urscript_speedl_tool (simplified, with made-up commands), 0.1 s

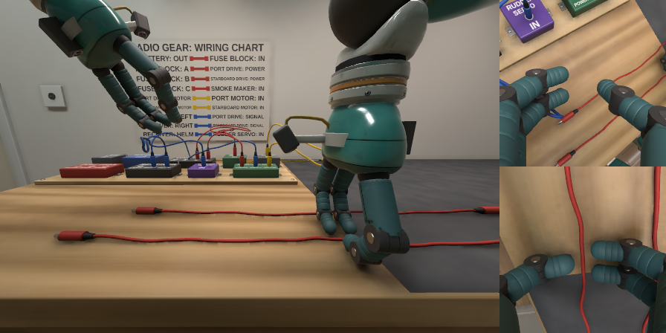R 108 125 167, 1 100 0, 8 0 100, 13, tips 0 -16 129, 12 15 130, -12 15 130. L -133 -18 269, 47 82 33, 78 -21 -58, 26, tips 0 22 145, 12 -21 146, -12 -21 146. Base. Head 0 13. Camera 124, 0 22 98, 100 0 0

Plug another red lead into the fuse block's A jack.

right: speedl(in_tool([0.000, 0.000, 0.000, 0.00, 0.00, 0.00]), a=5)
right: rq_move(247)
right: set_thumb([0.000, 0.000, 0.000])
right: set_index([0.000, 0.000, 0.000])
right: set_middle([0.000, 0.000, 0.000])
left: speedl(in_tool([0.000, 0.000, 0.000, 0.00, 0.00, 0.00]), a=5)
left: rq_move(202)
left: set_thumb([0.000, 0.000, 0.000])
left: set_index([0.000, 0.000, 0.000])
left: set_middle([0.000, 0.000, 0.000])
set_base([0.000, 0.000, 0.00])
set_head([0.00, 0.00])
